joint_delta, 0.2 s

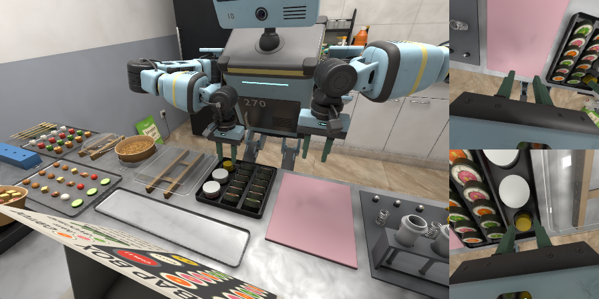R joints 131 25 -100 118 94 -81 92, 406 -61 854, 0 0 -100, 0 -100 0, 38. L joints 149 50 -106 123 -72 84 -110, 422 208 938, -1 -2 -100, 1 -100 2, 38. Torso joints 334. Base. Camera 948 187 1273, -76 -36 -54, -40 92 -5

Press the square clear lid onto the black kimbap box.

R528536522511534480475497 L480420508469500461544499 B500500500
